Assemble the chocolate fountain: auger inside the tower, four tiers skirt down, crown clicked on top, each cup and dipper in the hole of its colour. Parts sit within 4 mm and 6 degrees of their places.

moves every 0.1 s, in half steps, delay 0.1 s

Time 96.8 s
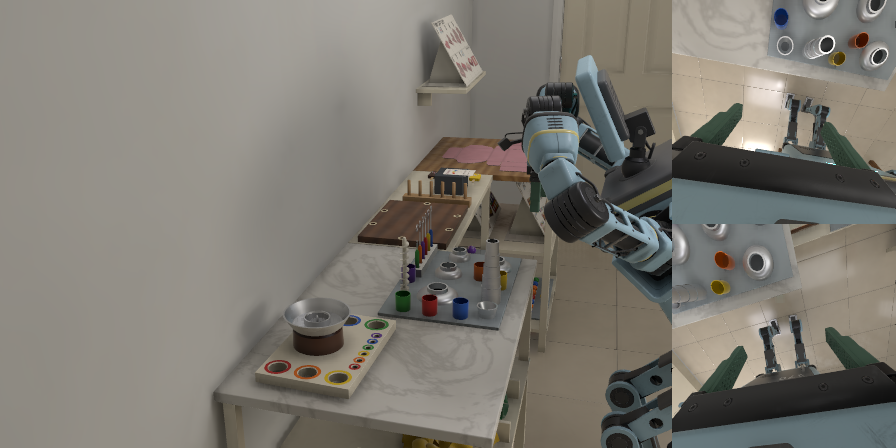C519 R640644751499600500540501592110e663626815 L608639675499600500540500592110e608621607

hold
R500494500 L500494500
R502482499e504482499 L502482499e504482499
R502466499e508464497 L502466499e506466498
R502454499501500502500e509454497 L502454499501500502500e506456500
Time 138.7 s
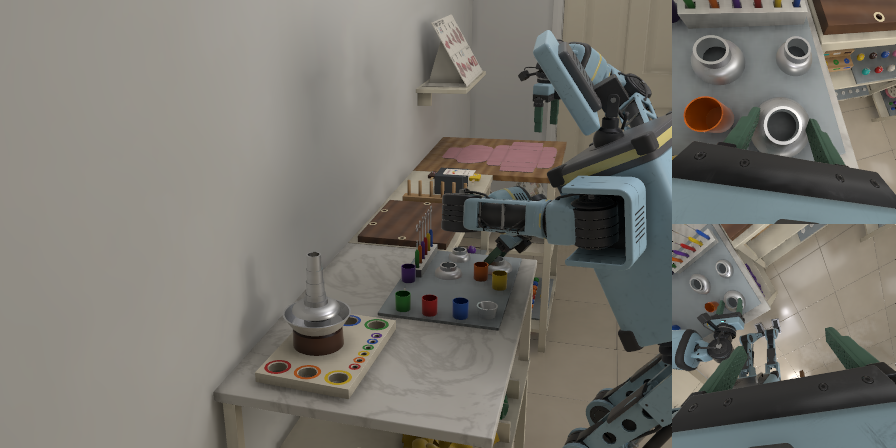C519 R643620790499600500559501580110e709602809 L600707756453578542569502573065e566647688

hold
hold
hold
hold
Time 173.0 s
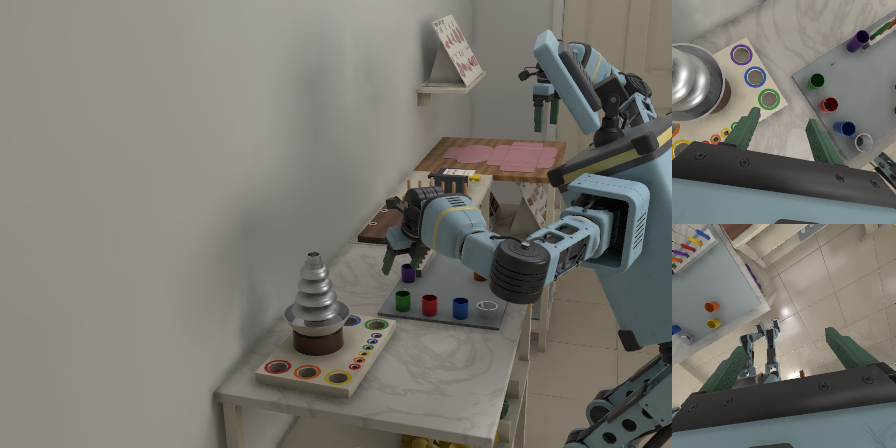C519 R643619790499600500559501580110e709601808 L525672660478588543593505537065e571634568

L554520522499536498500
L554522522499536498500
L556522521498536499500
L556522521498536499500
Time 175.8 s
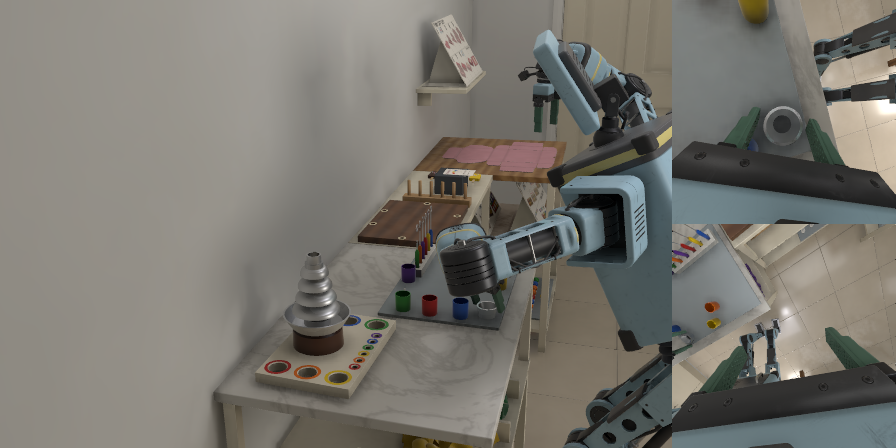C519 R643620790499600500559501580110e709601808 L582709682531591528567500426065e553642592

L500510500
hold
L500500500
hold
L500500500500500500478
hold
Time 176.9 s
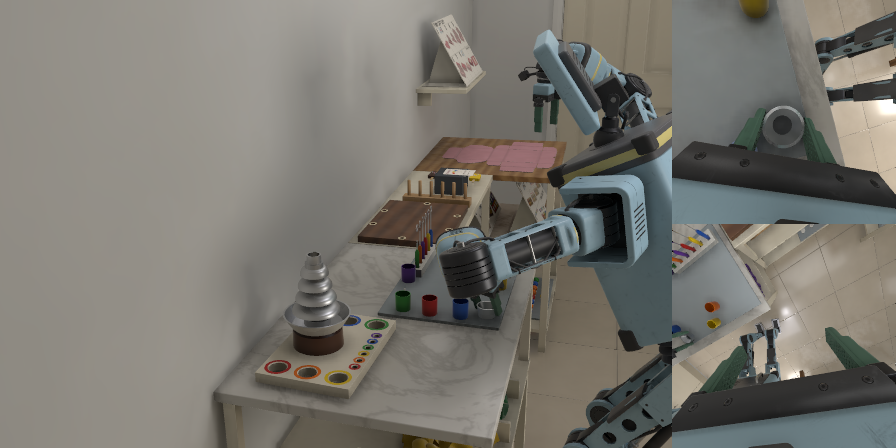C519 R643619790499600500559501580110e709601808 L582711682531591528567500426050e553643592

L498444499500498500500
L488438495500492500500
L476446490500486500500
L458450485500478500500
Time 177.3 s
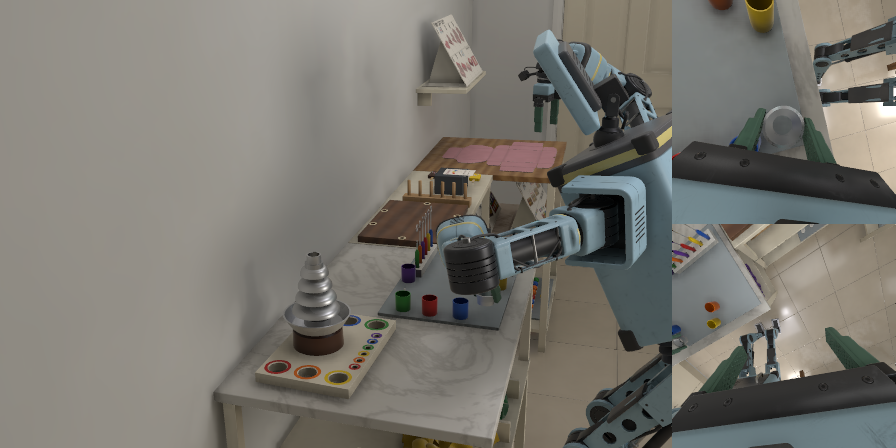C519 R644619790499600500559501580110e709601808 L580701681530591530570500429050e554640590

L440452480500472500500
L427454478500466500500
L416454477500464500500
L412454476500464500500
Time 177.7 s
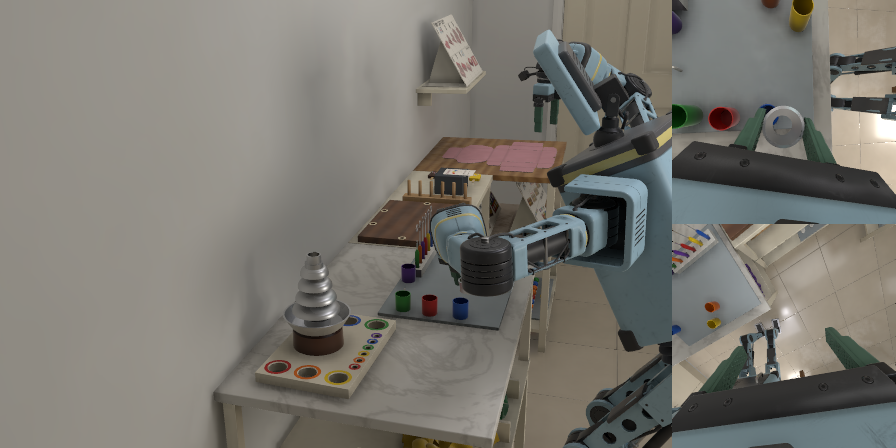C519 R643619790499600500559501580110e709601808 L567690677522591536584500446050e559637581

L412454476500462500500
L414456475498462501500
L413456473498464501500
L411454474501462502500
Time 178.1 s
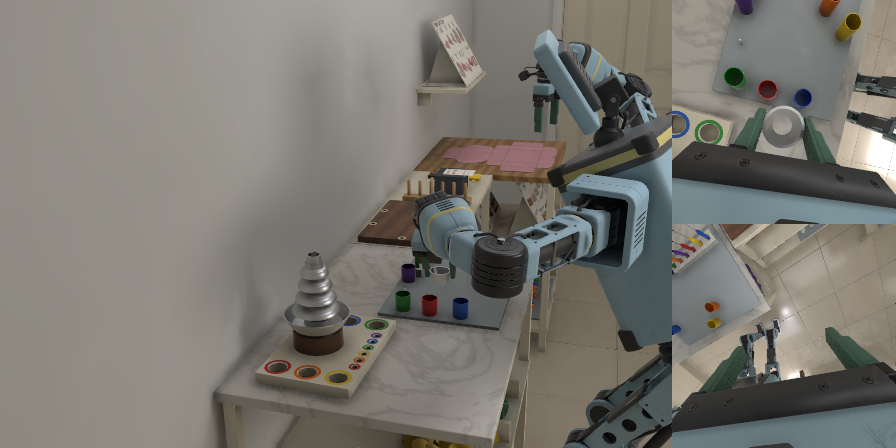C519 R643619790499600500559501580110e709601808 L547680671512591540596500472050e564635576

L411454474501462502500
L411454474500464500500e497488503
L413454473500464500500e493486506
L413454473499462502500e490488509
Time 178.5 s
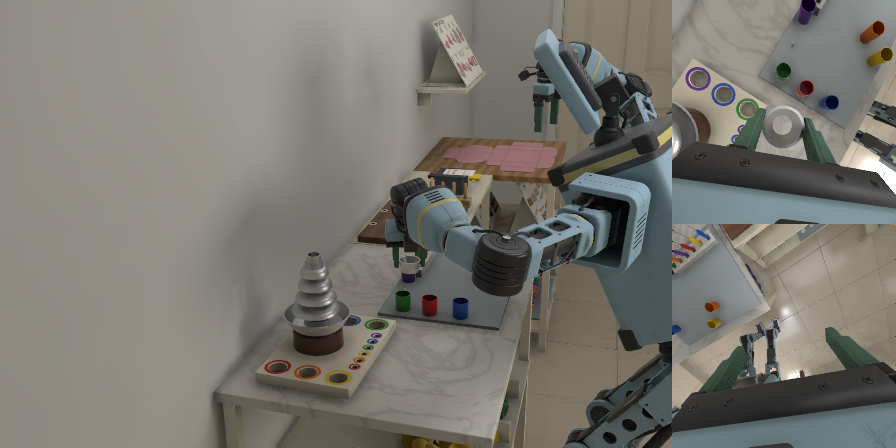C519 R644619790499600500559501580110e709601808 L530671666502591542600500496050e564633575

L413456473499462502500e486492515
L411454474500462500500e483490520
Re500502500 L411454472500462500500e483484522
L412454471501464502500
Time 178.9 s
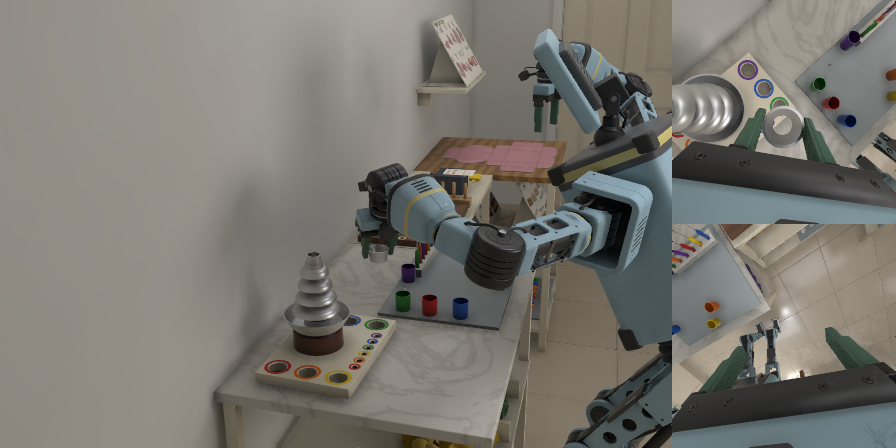C519 R644619790499600500559501580110e709601809 L509660659488591540596500528050e562631578

L412454471499464502500
L413454473498462501500
L412454471500462500500
L414464471501464502500
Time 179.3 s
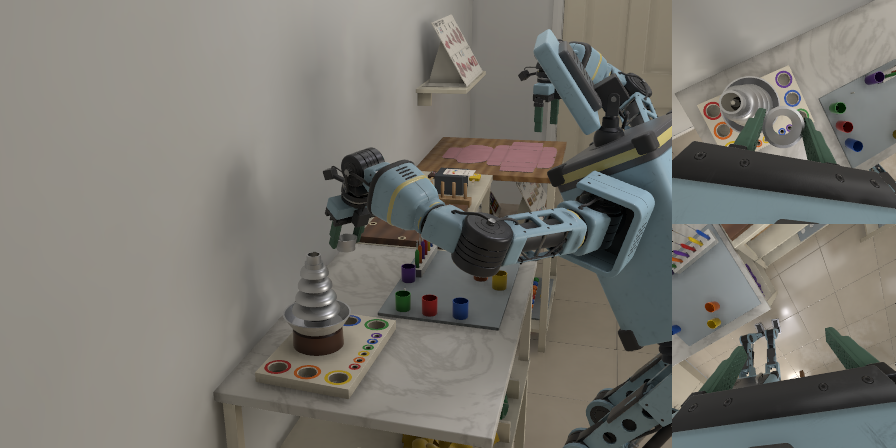C519 R643619790499600500559501580110e709601808 L490650653478591535585500553050e557627584

L419478473499466502500
L438502479499474502500
L459520487501484502500
L479520494500492500500
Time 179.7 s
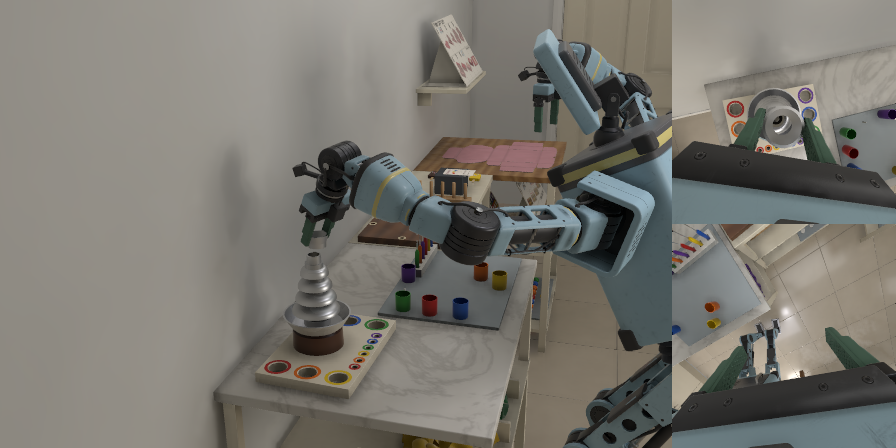C519 R643620790499600500559501580110e709601808 L475647647470591529571501570050e553624592

hold
hold
hold
L502506499
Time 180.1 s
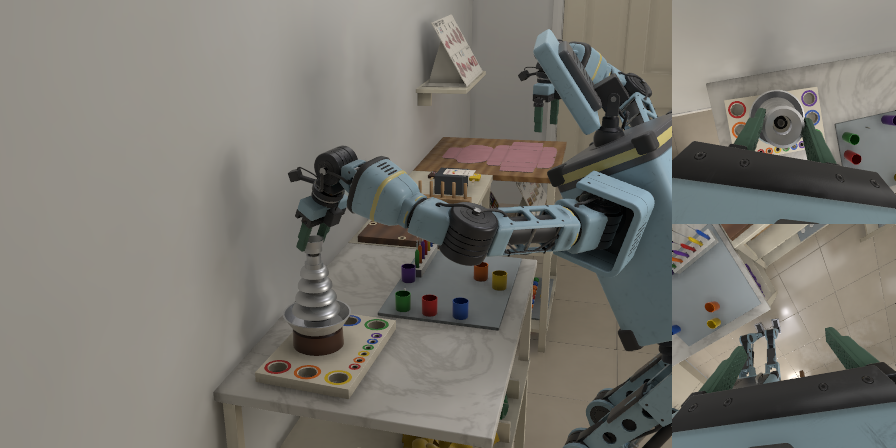C519 R643620790499600500559501580110e709601808 L473649647469591528569501572050e552625593

L502512499502500499500
hold
hold
hold
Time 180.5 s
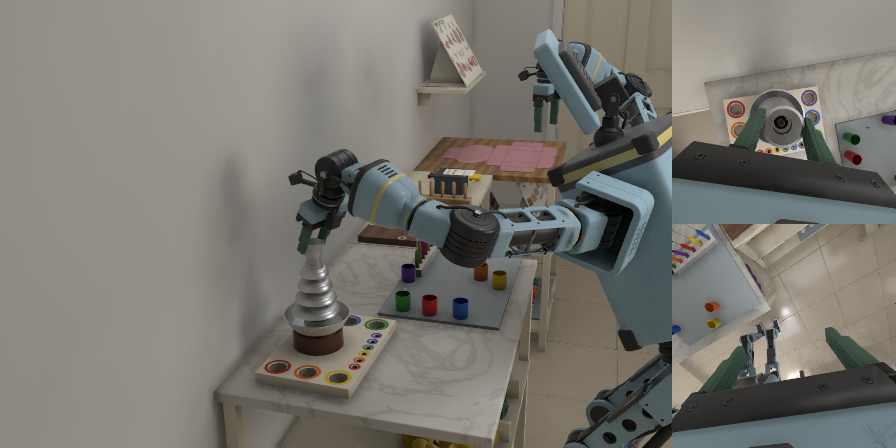C519 R643619790499600500559501580110e709601808 L474650647470591529569500572050e553626592

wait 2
L498504501
L499508502
L501512502
L502512499
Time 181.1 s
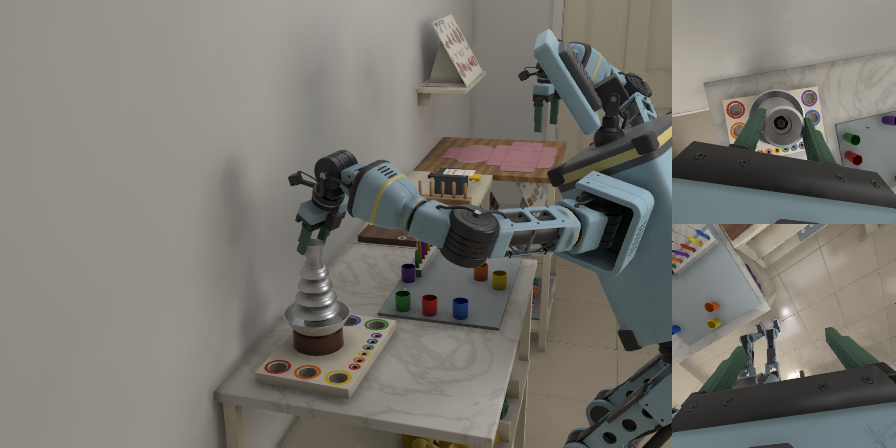C519 R643619790499600500559501580110e709601808 L473651647470591529569500572050e553626592

L499512498
L500510500
L500512500e505498494
L500512500
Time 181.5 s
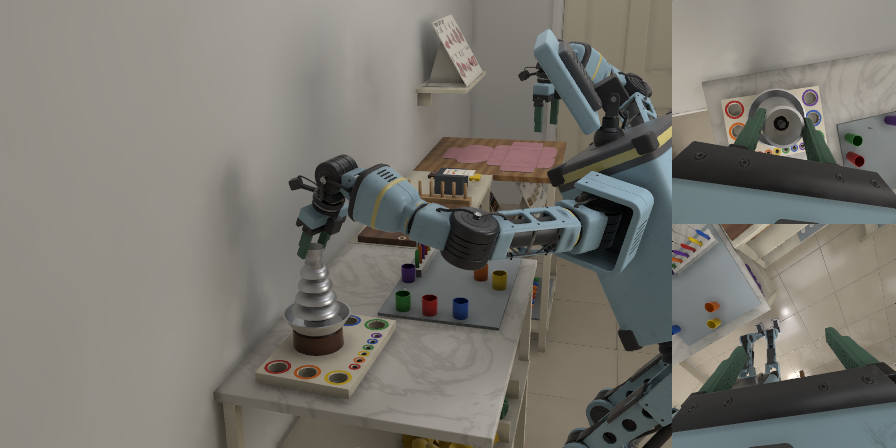C519 R643619790499600500559501580110e709601808 L473653647470591529569500572050e553627592

L500510500500500500500
hold
hold
L500504500
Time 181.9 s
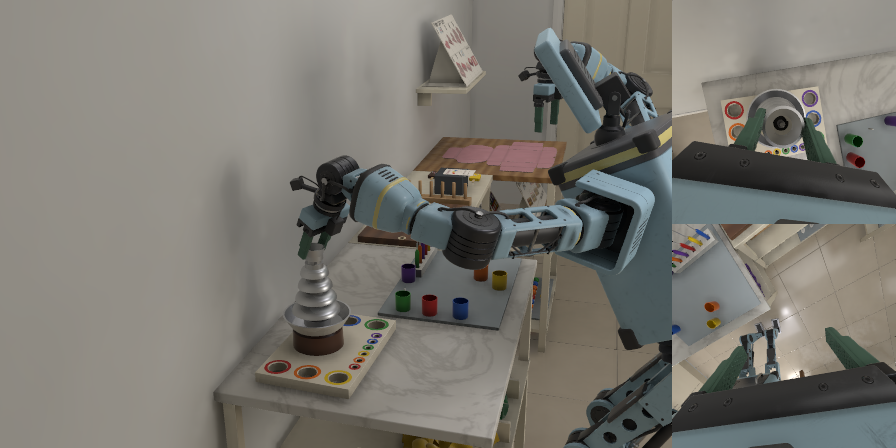C519 R644620790499600500559501580110e710601809 L474653647469590530569500572050e553626591

L500498500
L500496500
hold
hold
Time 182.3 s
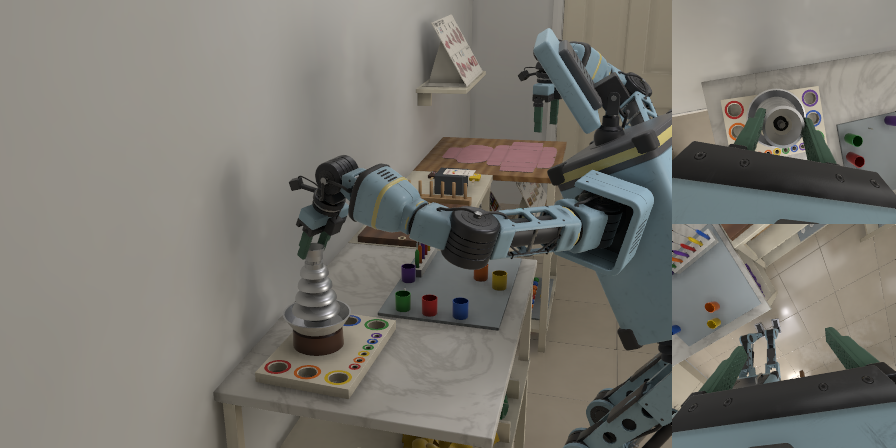C519 R643620790499600500559501580110e710601809 L474653647469591529569500572050e553626591

L500496500500500500514
L500496500500500500512
hold
hold
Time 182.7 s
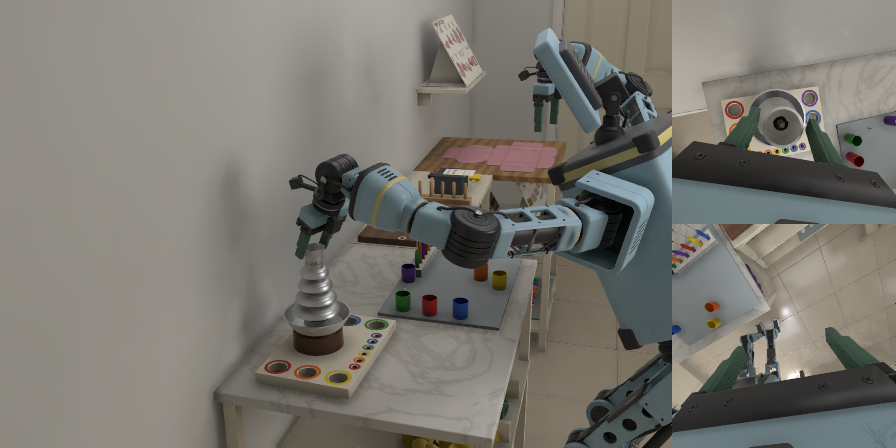C519 R644619790499600500559501580110e710601808 L474653647469590529569500572062e553626591

hold
hold
L513478488
L527458480
L537454483
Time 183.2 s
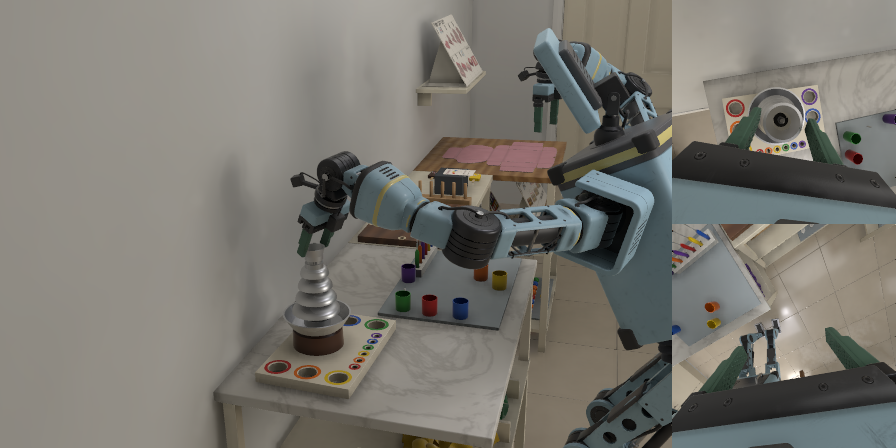C519 R643620790499600500559501580110e710601809 L475650645469591529569500572062e554626591

L544466500
L552486520
L561506537500500500500
L569520551501498502500
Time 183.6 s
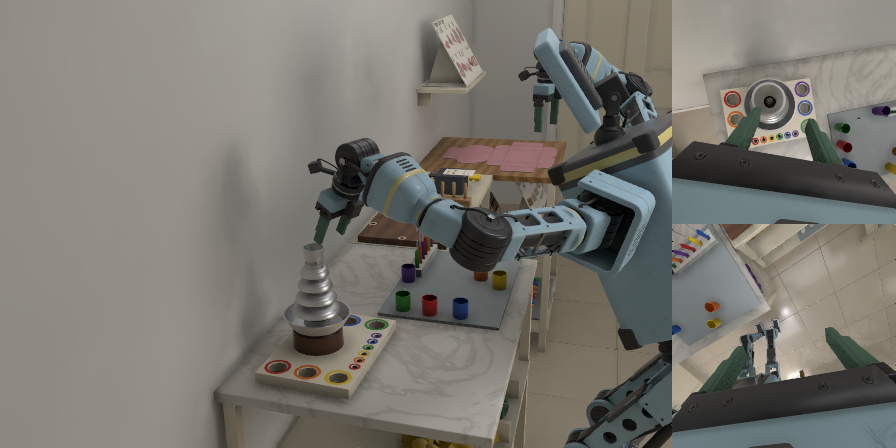C519 R643620790499600500559501580110e710601809 L486644647469590529569500572062e557625586

L574530560
L577536565
Re499500498 L577536565502500499500e503502497
L577534563502498499500e499498502
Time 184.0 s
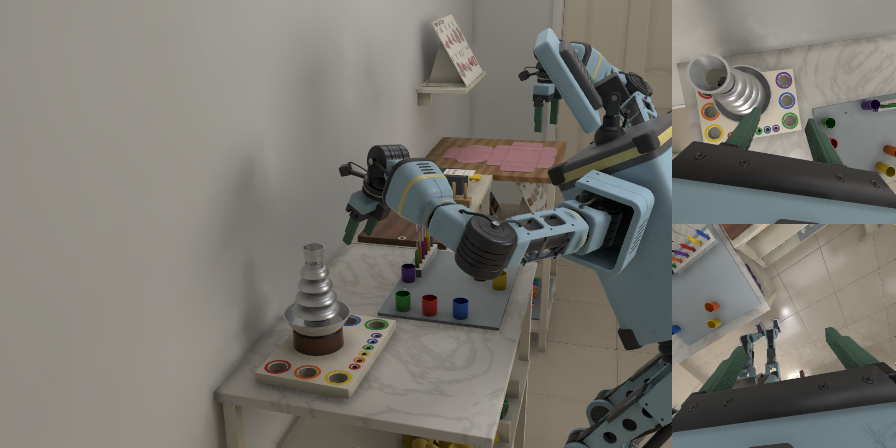C519 R644619790499600500559501580110e710601809 L502651660467590530568501573062e559628582

L577534563e493500510
L577534565501500502500e488500516
L575534566501500502500e484498523
L575536566
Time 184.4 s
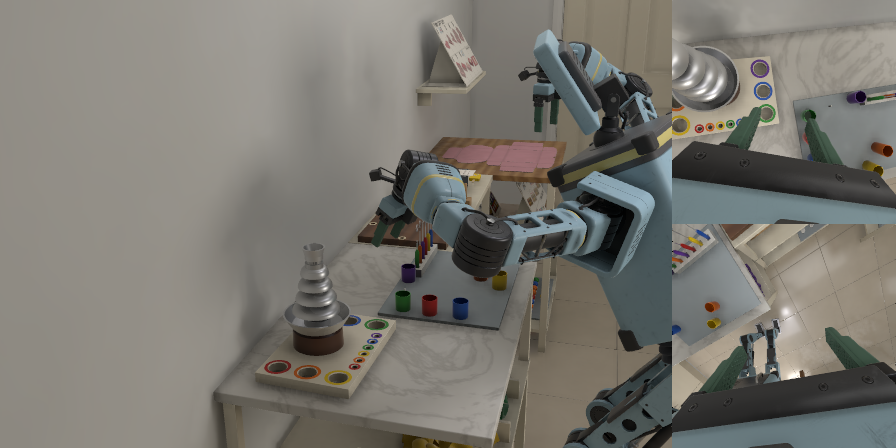C519 R643619790499600500559501580110e709601808 L518658674465589530568501574062e557627584

L577536565502498499500
L577534565
L577534563
L577534565501500502500e470492569
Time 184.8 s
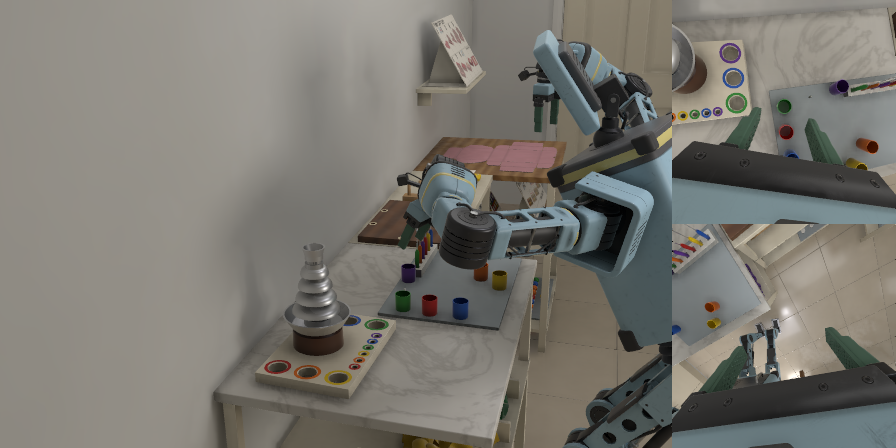C519 R643619790499600500559501580110e709601808 L535666688465589530567501574062e552627593

L577534563501498502500e469488580
L577534563
L577536563
L575536566502500501500
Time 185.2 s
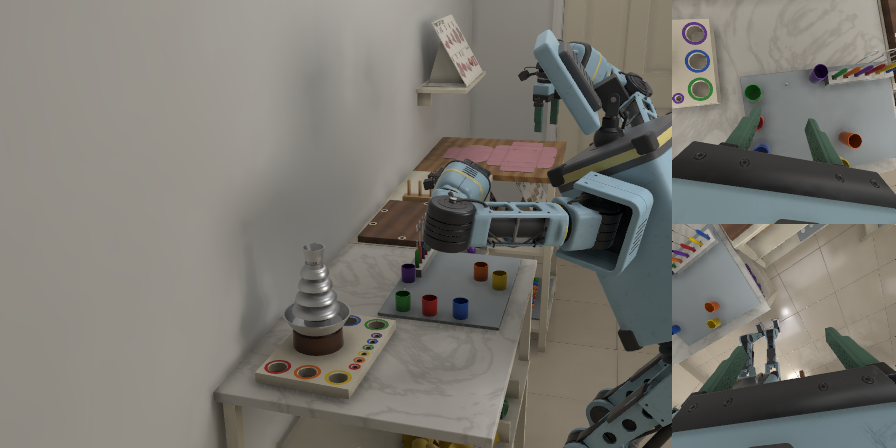C519 R644619790499600500559501580110e709601808 L552673702463588530566501575062e546626610

L577534565502498501500
L577532563e499506617
L577534565501498502500e503506618
L575534564e513510617
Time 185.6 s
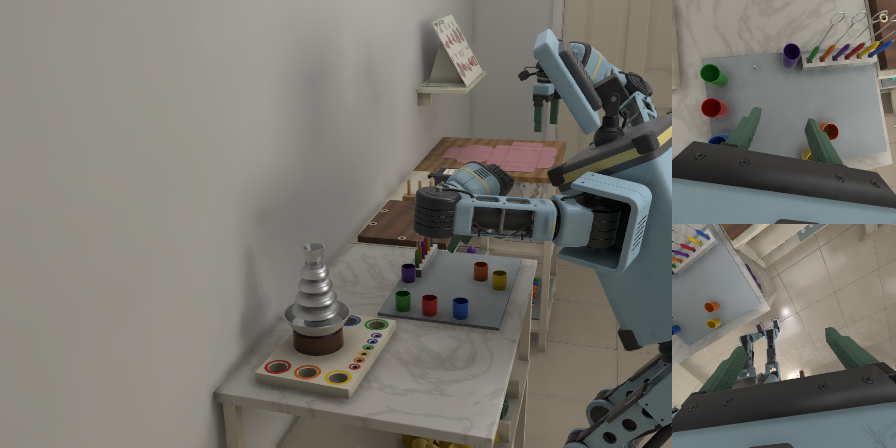C519 R643619790499600500559501580110e710601808 L569680717462587531565501576062e543627635

L575536564
L572534562501500502500
L567538560
L543544546
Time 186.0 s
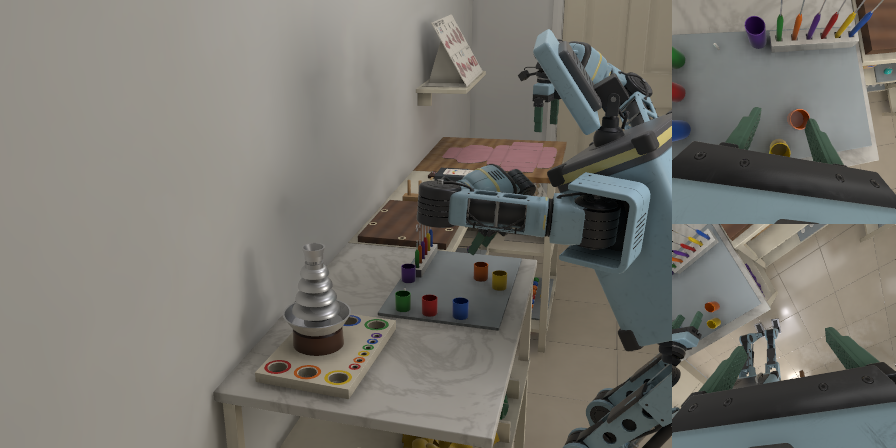C519 R643619790499600500559501580110e710601808 L585688730460587531565502576062e548631660

L517550530502500499500e516528535
L501532512
hold
L500500500500500500500
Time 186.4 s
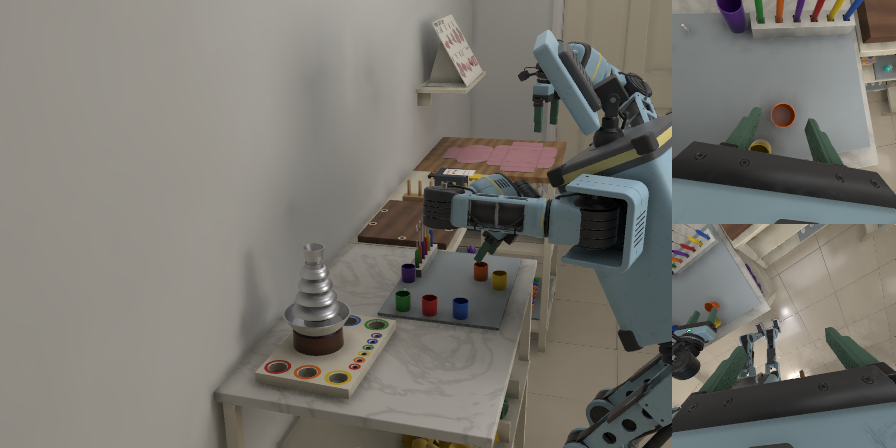C519 R643620790499600500559501580110e709601808 L589696736460586531564502577062e552637670

hold
L498504501
L490520507
L482538516
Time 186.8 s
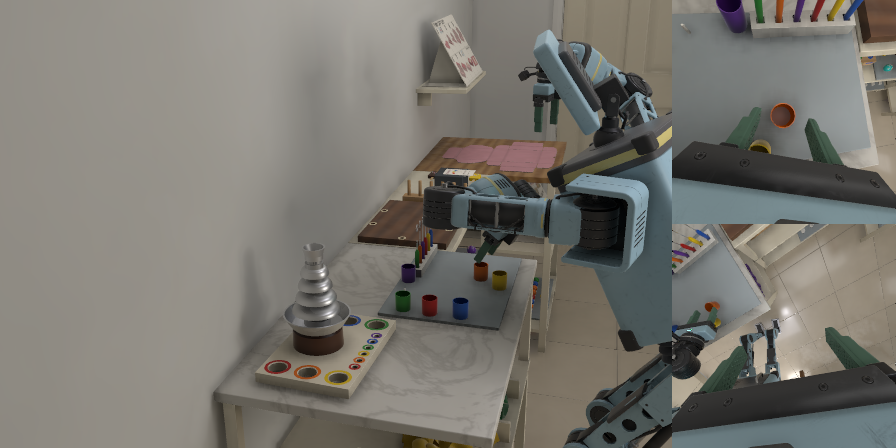C519 R644619790499600500559501580110e709601808 L588697736460586531564502577062e552637670

L487546512
L495540504
L500524500
hold
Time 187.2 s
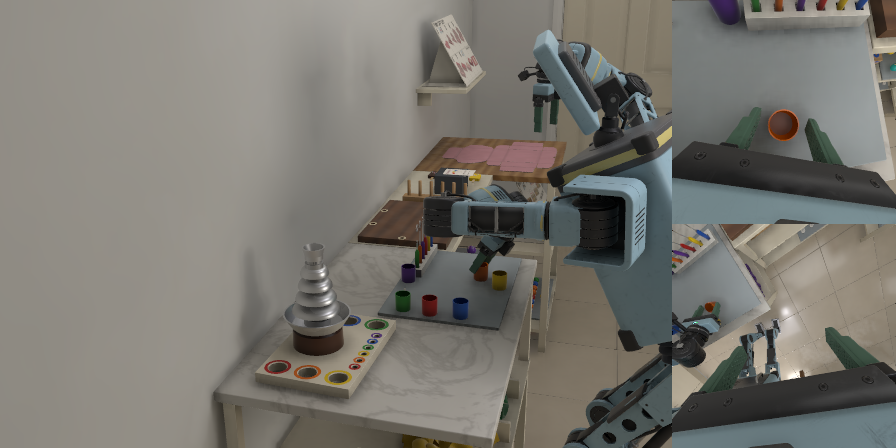C519 R643620790499600500559501580110e709601808 L586706738460586531564502577062e552642670

hold
hold
L500500500500500500473
hold
hold
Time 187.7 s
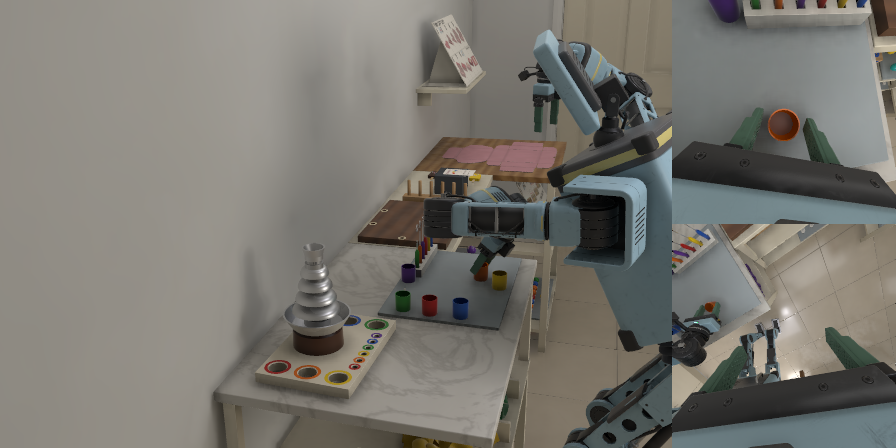C519 R643619790499600500559501580110e709601808 L586706738460586531564502576057e552643670

hold
hold
hold
L500500500500500500496
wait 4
L497472497e497478497
L493448490e492462488
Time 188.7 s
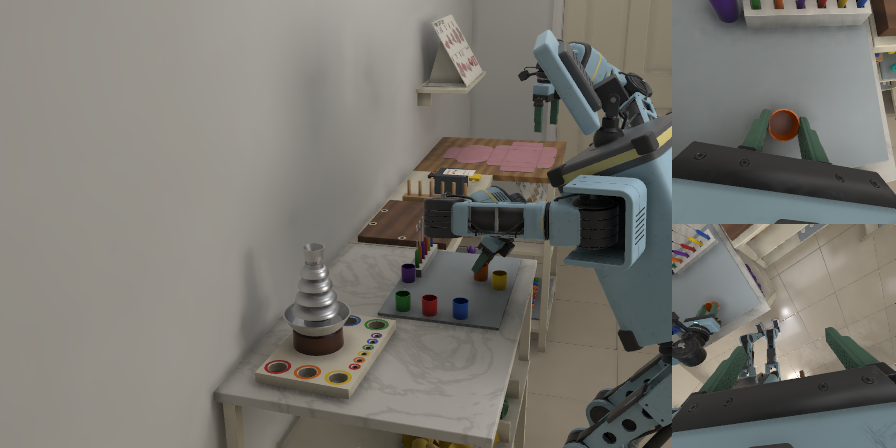C519 R643620790499600500559501580110e709601808 L586706738460586531564502576038e552643670

L475450470500498500500e481464462
L455468444500496500500e473476435
L439478426500494500500e464480406
L432484418500494500500e469484392
